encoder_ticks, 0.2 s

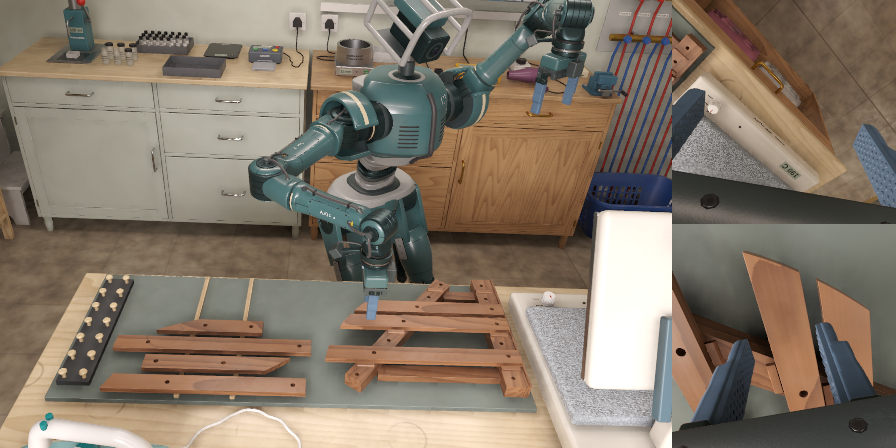R joints 78 72 -78 94 86 -91 -34, 448 -432 99, 0 0 -100, -82 57 0, 47. L joints 152 19 -122 75 -35 102 -135, 414 117 451, 0 0 -100, 0 100 0, 110. Torso joints 407. Base. Camera 1171 -1106 952, -66 52 -55, 59 81 5
2939,2873,1157,3113,3031,1015,1659,47,3776,2265,659,2903,1655,3206,511,110,407,0,0,2048

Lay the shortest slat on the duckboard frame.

2921,2955,1165,3122,3043,1027,1587,47,3776,2265,659,2904,1655,3206,511,110,407,0,0,2048
